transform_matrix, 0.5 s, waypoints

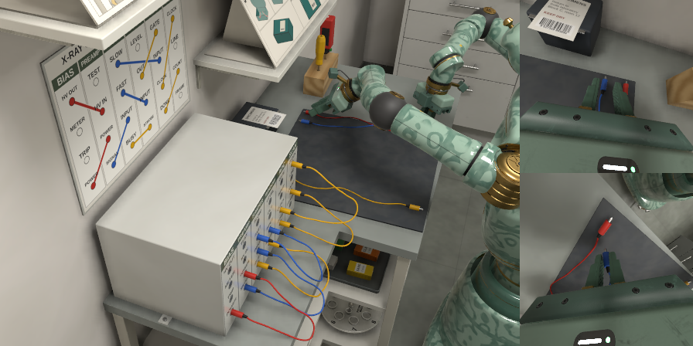R 409 -86 903, 7 16 -99, -89 46 1, 12. L 722 15 904, 74 20 -64, 25 -97 -1, 26. Base. Camera 52 1336 1891, 42 -64 -65, -83 -55 0
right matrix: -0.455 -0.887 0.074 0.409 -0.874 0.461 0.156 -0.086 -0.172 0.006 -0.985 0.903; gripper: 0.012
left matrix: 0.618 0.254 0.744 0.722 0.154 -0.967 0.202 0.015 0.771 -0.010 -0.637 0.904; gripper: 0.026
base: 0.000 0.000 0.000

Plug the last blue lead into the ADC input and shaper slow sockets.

right gripper: 0.000
left matrix: 0.624 0.223 0.749 0.741 0.135 -0.975 0.179 0.021 0.770 -0.011 -0.638 0.859
